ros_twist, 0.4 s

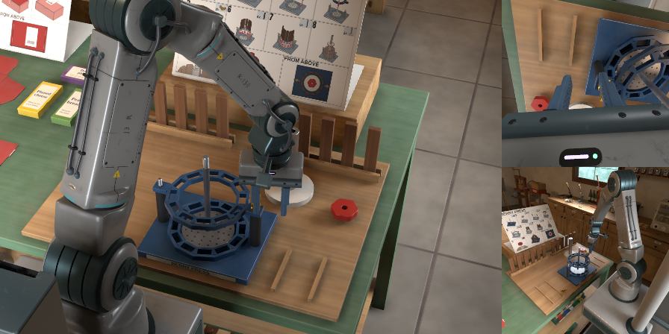R 409 -165 152, 1 0 -100, -26 97 0, 39. Base. Camera -614 -482 1186, 71 25 -66, 33 -94 1

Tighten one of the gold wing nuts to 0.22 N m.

twist: {linear: {x: 0.039, y: 0.056, z: -0.015}, angular: {x: 0.00, y: 0.00, z: 0.00}}
gripper: {position: 0.040}
cmd_vel: {linear: {x: 0.000, y: 0.000}, angular: {z: -0.002}}
